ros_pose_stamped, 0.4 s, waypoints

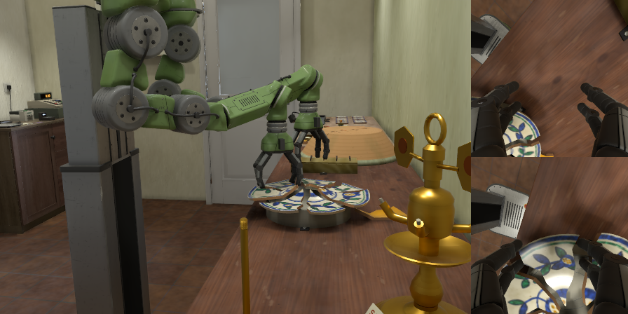R 377 106 66, 0 -2 -100, 94 35 -1, 86, tips 19 -50 147, 18 52 147, -18 58 147, -18 -53 146. L 469 268 108, 0 0 -100, 75 66 0, 98, tips 19 57 147, 18 -57 147, -18 -56 147, -18 57 146. Base. Camera 456 -1171 392, -16 97 -19, 99 15 -3
right_pose: {position: {x: 0.3767, y: 0.1057, z: 0.0657}, orientation: {x: 0.570, y: 0.822, z: -0.008, w: 0.006}}
right_gripper: {position: 0.0863}
right_thumb: {thumb_x: 0.0192, thumb_y: -0.0503, thumb_z: 0.1468}
right_index: {index_x: 0.0184, index_y: 0.0520, index_z: 0.1467}
right_middle: {middle_x: -0.0184, middle_y: 0.0581, middle_z: 0.1468}
right_ring: {ring_x: -0.0184, ring_y: -0.0531, ring_z: 0.1464}
left_pose: {position: {x: 0.4691, y: 0.2684, z: 0.1075}, orientation: {x: 0.411, y: 0.912, z: 0.001, w: 0.002}}
left_gripper: {position: 0.0977}
left_thumb: {thumb_x: 0.0188, thumb_y: 0.0571, thumb_z: 0.1466}
left_index: {index_x: 0.0184, index_y: -0.0566, index_z: 0.1469}
left_middle: {middle_x: -0.0184, middle_y: -0.0560, middle_z: 0.1468}
left_ring: {ring_x: -0.0184, ring_y: 0.0566, ring_z: 0.1464}
base: {forward: 0.0000, left: 0.0000, turn_left: 0.000}

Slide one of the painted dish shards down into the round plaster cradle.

right_pose: {position: {x: 0.3767, y: 0.0959, z: 0.0979}, orientation: {x: 0.559, y: 0.829, z: -0.006, w: 0.004}}
right_gripper: {position: 0.0885}
right_thumb: {thumb_x: 0.0182, thumb_y: -0.0527, thumb_z: 0.1469}
right_index: {index_x: 0.0184, index_y: 0.0524, index_z: 0.1467}
right_middle: {middle_x: -0.0184, middle_y: 0.0530, middle_z: 0.1468}
right_ring: {ring_x: -0.0184, ring_y: -0.0527, ring_z: 0.1465}
left_pose: {position: {x: 0.4703, y: 0.2653, z: 0.1077}, orientation: {x: 0.407, y: 0.913, z: -0.002, w: 0.000}}
left_gripper: {position: 0.1053}
left_thumb: {thumb_x: 0.0188, thumb_y: 0.0621, thumb_z: 0.1466}
left_index: {index_x: 0.0184, index_y: -0.0621, index_z: 0.1469}
left_middle: {middle_x: -0.0184, middle_y: -0.0620, middle_z: 0.1468}
left_ring: {ring_x: -0.0184, ring_y: 0.0621, ring_z: 0.1464}
base: {forward: 0.0000, left: 0.0001, turn_left: 0.000}
